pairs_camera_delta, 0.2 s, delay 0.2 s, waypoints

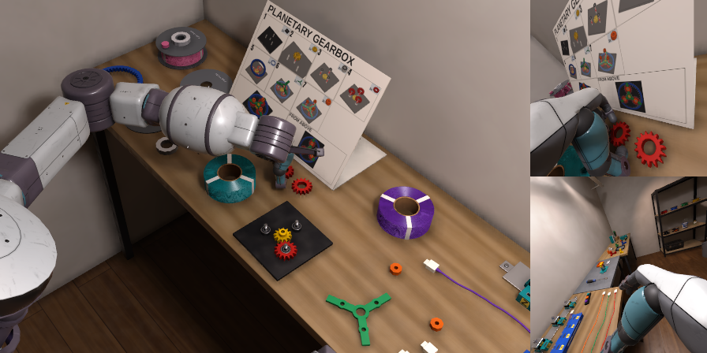R 215 366 854, 65 12 75, 54 62 -57, 119, tips 21 -14 152, 30 130 154, 6 130 155. L 41 -13 1582, 0 67 74, -3 74 -67, 34, tips 23 -20 139, 23 -96 141, 9 -54 93. Base. Camera 1143, 0 -69 -72

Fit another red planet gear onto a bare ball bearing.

R: position x=+0 y=+0 z=+0 | L: position x=+0 y=+0 z=+1 rotation rx=+0.4 ry=+0.0 rz=+0.3 grip=+1 thumb thumb_x=+0 thumb_y=+0 thumb_z=+0 index index_x=+0 index_y=+0 index_z=+0 middle middle_x=+0 middle_y=+0 middle_z=+0 | base forward=+0 left=+0 turn_left=+0.0
